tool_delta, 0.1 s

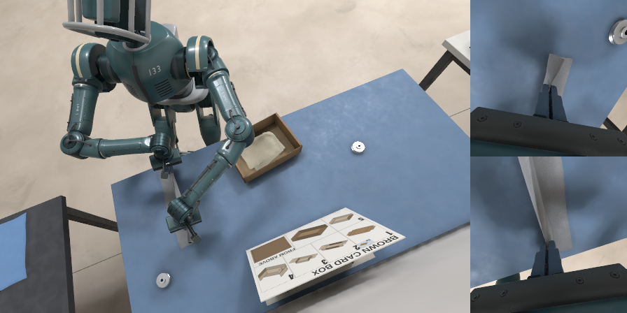R -380 919 376, -19 98 -8, -91 -21 -37, 2. L -288 918 147, -20 98 -8, -90 -21 -37, 2. Base. Camera 1776, -10 90 42, 99 11 0

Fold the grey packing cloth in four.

R500484509496500500502 L500485509496500500502 B500500500
